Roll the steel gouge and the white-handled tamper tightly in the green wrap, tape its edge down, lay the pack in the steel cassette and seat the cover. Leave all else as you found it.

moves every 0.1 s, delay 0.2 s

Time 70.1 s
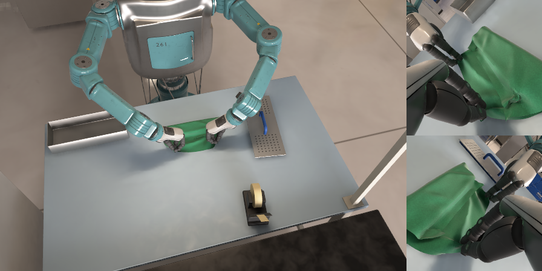C555 R473772421501600499597499523000t515539625i523548625m504547625e397709458 L512772430499600500597501524000t514460625i520449626m505452625e562712499

R495484519485498496500 L496482520484499497500
R494485523482499496500 L494484524481500496500e528473526
R494488525482500496500 L493488526481500496500
R494494524483500495500 L494494525483500496500
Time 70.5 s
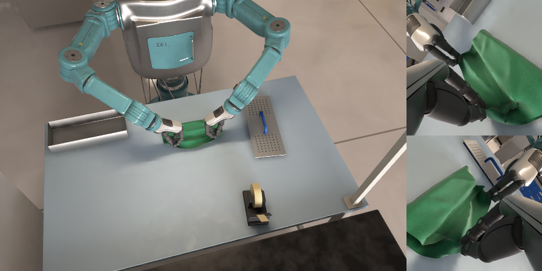C555 R472767426505598481597500525000t515539625i523548625m504547625e385699461 L510766436504598481597501525000t514460625i520449626m505452625e573704507

R495499522485499496500e486476510 L494498523485500497500
R496502520487499497500e490487507 L495501520487501497500
R496503518488499497500e484506505 L495504517488501497500e512512511
R497504516488499496500e479525503 L496505515488500497500
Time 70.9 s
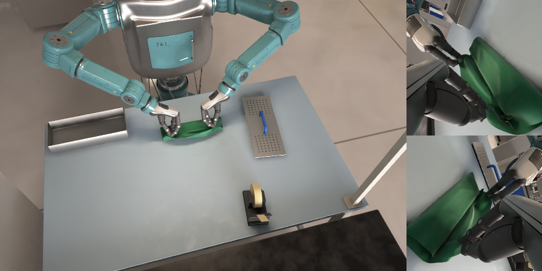C555 R470764435511590458597500525000t515539625i523548625m504547625e378690465 L508764445510590458597501525000t514460625i520449626m505452625e578696515

R497507514488500497500e480535502 L496508514488500497500
R497511513488500497500e483537503 L496511514488500497500
R497512512490500497500e486531504 L497513513490500498500
R497509509 L498510509
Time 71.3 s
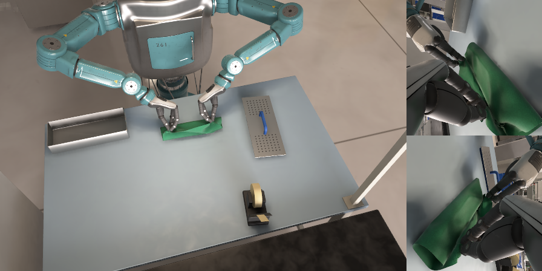C555 R468766441515581444597499526000t515539625i523548625m504547625e370702466 L506766451513581443597501524000t514460625i520450626m505452625e583707519

R498506505498500500500 L499506505498500499500
L500503502
hold
hold
